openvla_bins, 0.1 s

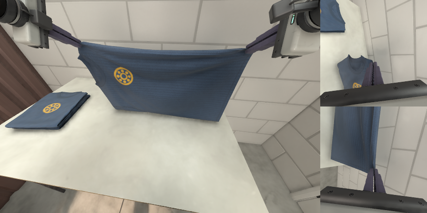R 309 -197 360, 12 -15 98, 7 -98 -16, 4. L -335 -255 428, 11 -15 98, 7 -99 -15, 3. Base. Head 7 41. Camera 489, 0 -75 -66

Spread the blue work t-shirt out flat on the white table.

127 138 127 126 128 128 2 127 138 127 125 127 129 2 128 128 128 128 128
